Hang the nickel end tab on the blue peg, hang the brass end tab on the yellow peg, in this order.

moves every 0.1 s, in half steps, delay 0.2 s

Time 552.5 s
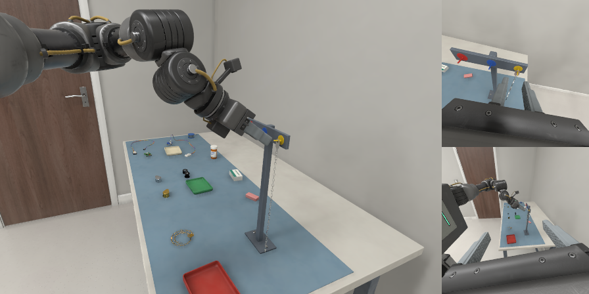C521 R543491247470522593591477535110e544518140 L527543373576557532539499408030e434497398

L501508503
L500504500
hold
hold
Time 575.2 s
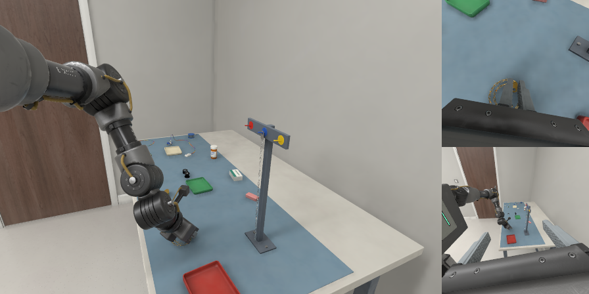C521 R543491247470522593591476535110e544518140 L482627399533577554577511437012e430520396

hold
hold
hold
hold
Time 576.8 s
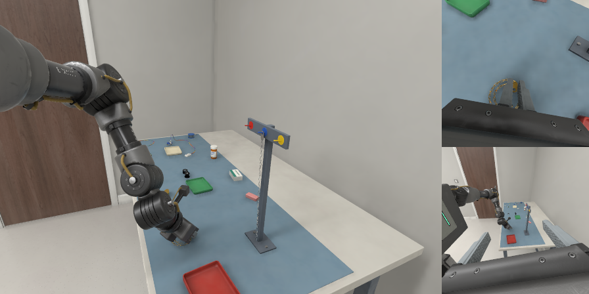C521 R543491247470522593591476535110e544518140 L482627399533577554577511437012e430520396

L503466499494488495500
L504470497490480488500
L506472496486472484500
L507472495482468482500
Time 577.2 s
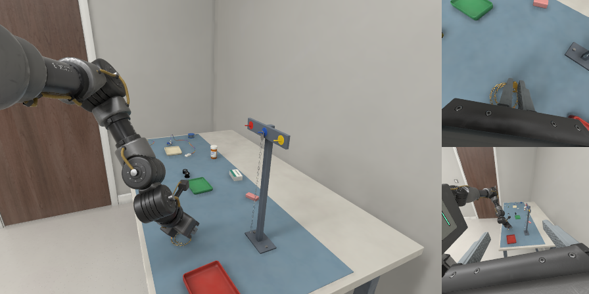C521 R543491247470522593591476535110e544518140 L483621398532578554582506443012e428517397

L509468496482468482500
L509468496483468480500
L509468496483466480500
L509468496482466482500
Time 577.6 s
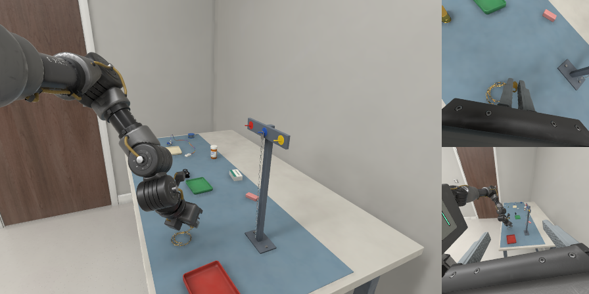C521 R543491247470522593591477535110e544518140 L484616397531580551592490461012e426514397

L510468494482466482500
L510468494484466483500
L512466495484466483500
L510464494482466482500
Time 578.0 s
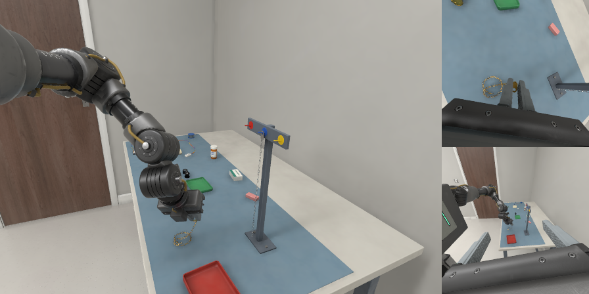C521 R543491247470522593591476535110e544518140 L486609396530582548596474486012e425512398

L509464496483466480500
L509464496485466481500
L512464495484466483500
L512464495484466483500
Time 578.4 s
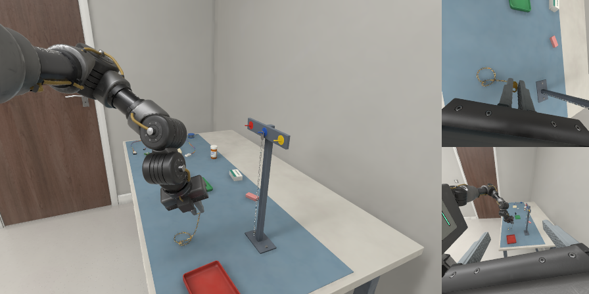C521 R543491247470522593591476535110e544518140 L488602395529584545592462511012e425510398

L512462495484466483500
L510462494484466483500
L512460495484466483500
L513460493484466483500
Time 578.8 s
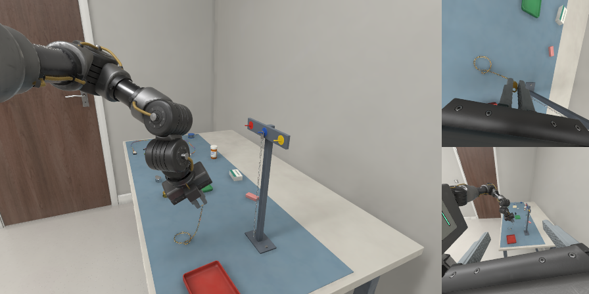C521 R543491247470522593591477535110e544518140 L490595394529586543581454536012e425508398

L514454494484466483500
L515450492484466483500
L518444491482466482500
L521440490482466482500
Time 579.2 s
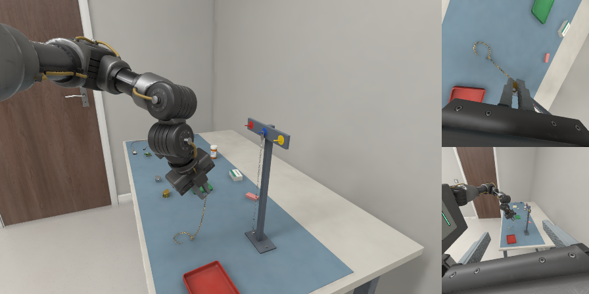C521 R543491248470522593591477535110e544518140 L493586393530587540565451558012e425505398

L521440490484466483500e514482503
L521442488484466483500e518478504
L521444488484466483500e518474500
Re499500497 L521446488484466483500e513466500
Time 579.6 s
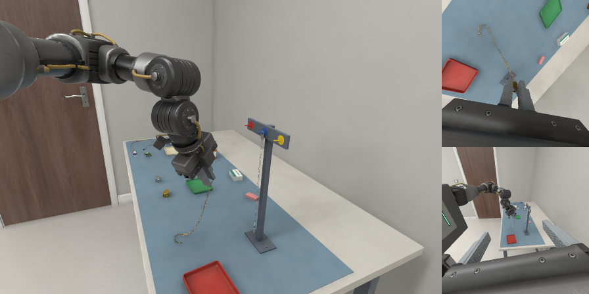C521 R543491247470522593591476535110e544518140 L497574390532587537543452576012e427502398

L521446488484468483500e513458497
L522446487483468480500e508458497
L525448486483466480500e513460497
L526452484482466482500e512466499
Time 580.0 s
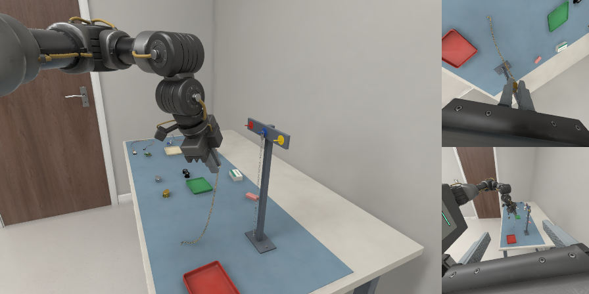C521 R543491247470522593591477535110e544518140 L501564388535588534519458589012e429495398

L526454484482468482500e513472497
L529456481481470479500e508474497
L530460479479470479500e509474496
L531464478479470479500e511476496
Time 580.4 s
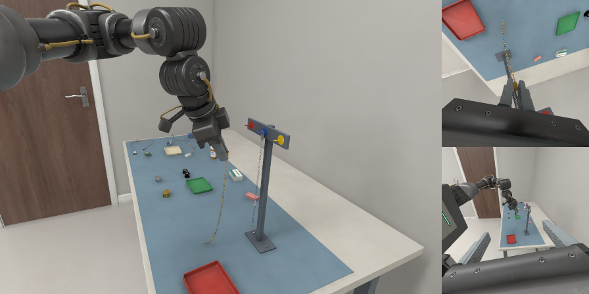C521 R543491247470522593591477535110e544518140 L506555385539587531494469595012e432489398

L532470476479472479500e511482496
L541472471479474479500
L553474461478476476500
L565474454480478477500
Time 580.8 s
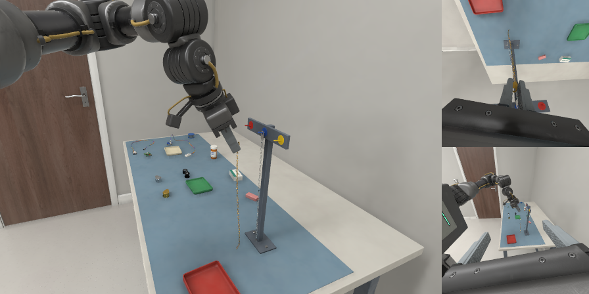C521 R543491247470522593591476535110e544518140 L513548380546585527472485595012e434485397

L563480462485486481500
L553488479490492488500
L536496495
L523500503
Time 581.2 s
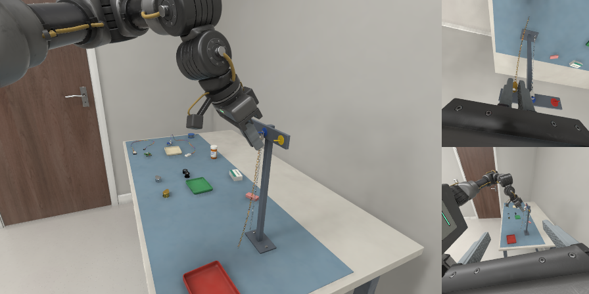C521 R543491247470522593591477535110e544518140 L525544373553581524460499592012e443481395

L513500504
L507500504
hold
L500500500
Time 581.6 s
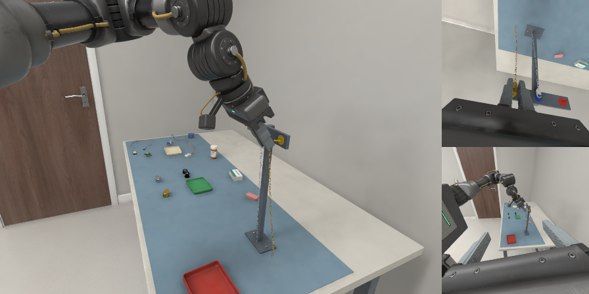C521 R543491248470523593591476535110e544518140 L528544374554581523460500592012e445480395

hold
hold
hold
hold
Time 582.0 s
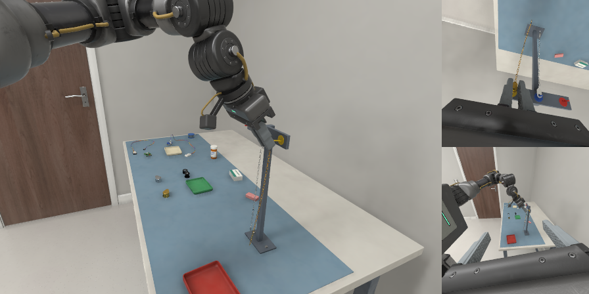C521 R543491247470522593591476535110e544518140 L528544374554581523460500592012e445481395

hold
hold
hold
L500500500
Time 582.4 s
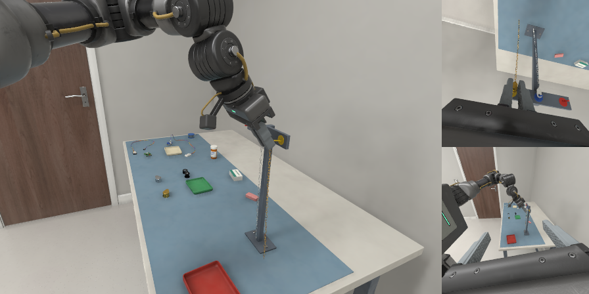C521 R543491247470522593591477535110e544518140 L528544374554581523460500592012e445481395

hold
hold
hold
hold
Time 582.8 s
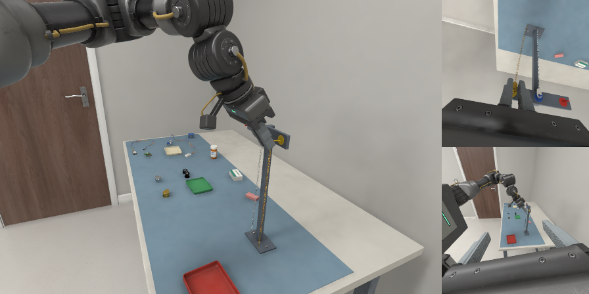C521 R543491247470522593591477535110e544518140 L528545374554581523460500592012e445481395

hold
hold
hold
hold
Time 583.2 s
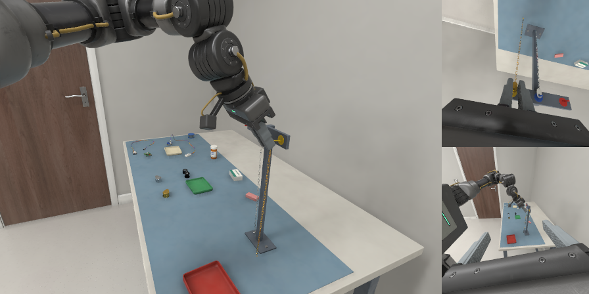C521 R543491247470522593591476535110e544518140 L528545374554581523460500592012e445481395

hold
hold
hold
hold
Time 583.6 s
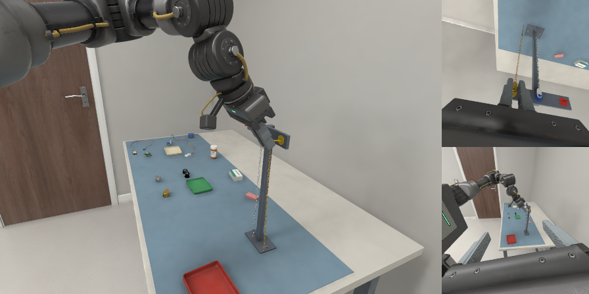C521 R543491247470522593591476535110e544518140 L528545374554581523460500592012e445481395

hold
L504500502
L507502504
L512502504
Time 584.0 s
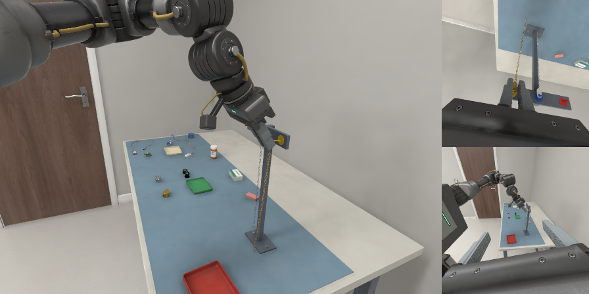C521 R543491247470522593591476535110e544518140 L528545374554581523460500592012e445481395

L512502504
L511502505
L509502504
L509502504
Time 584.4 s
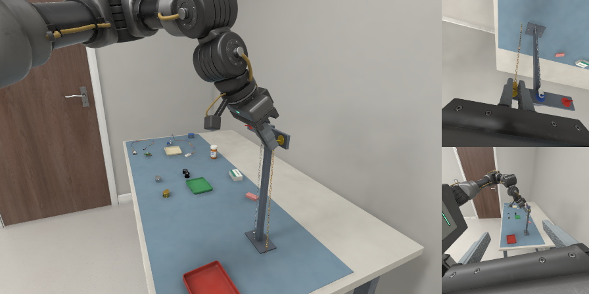C521 R543491247470522593591477535110e544518140 L531545375553581523460500592012e446481395

L512502504
L509502504
hold
L502500501
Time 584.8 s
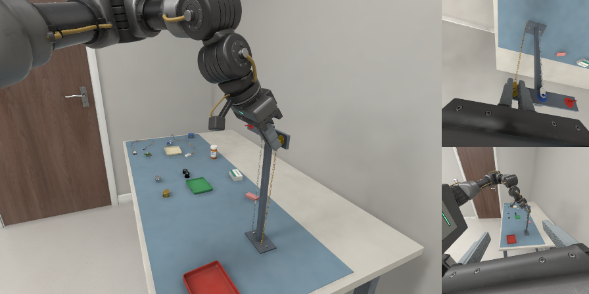C521 R543491247470522593591476535110e544518140 L533546376554581523460500592012e447481394

hold
hold
hold
hold
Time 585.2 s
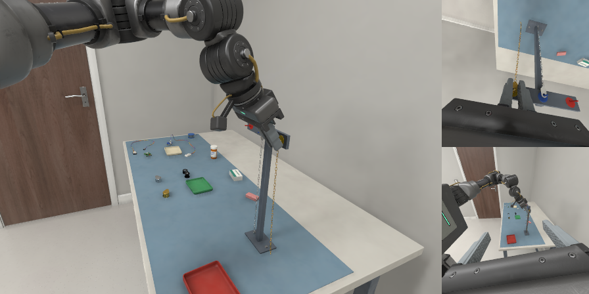C521 R543491247470522593591476535110e544518140 L533546376554581523460500592012e447481394

hold
hold
hold
hold
